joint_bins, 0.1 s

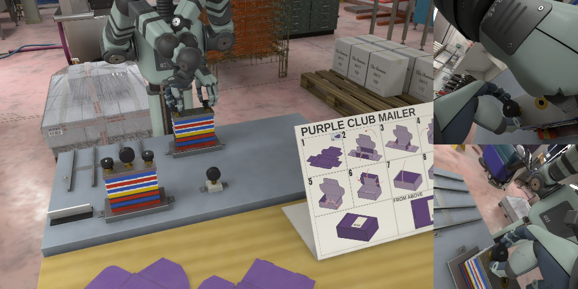R joints 136 -13 18 80 -26 -92 -149, 421 -54 171, 0 0 -100, -95 -31 0, 38, tips 13 14 104, 20 65 105, 5 65 105, -9 34 55. L joints 157 -8 50 124 50 -13 51, 421 51 171, 1 -1 -100, -91 -42 0, 39, tips 13 -14 104, 20 -65 105, 5 -65 105, -8 -34 55. Torso joints 667. Base. Camera 1526 -210 648, -84 22 -49, 28 96 -4

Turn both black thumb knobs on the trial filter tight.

128 128 128 128 128 128 128 117 128 130 128 128 127 128 128 127 128 128 128 128 128 128 128 128 128 128 128 118 128 126 128 128 129 128 128 130 128 128 128 128 128 128 128 128
